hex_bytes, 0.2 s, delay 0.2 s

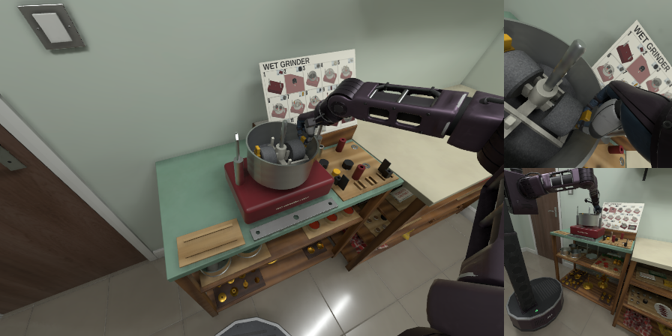R 157 370 481, 1 100 1, -37 0 93, 6, tips 11 25 104, 13 51 105, 6 38 53, -9 36 47, -18 35 43. Base. Head -8 46. Camera 1390, 0 72 70, 100 0 0

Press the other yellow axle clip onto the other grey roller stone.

7FD8007C1800800800FFF800800800800800800800800800800800800800800800800800800800800
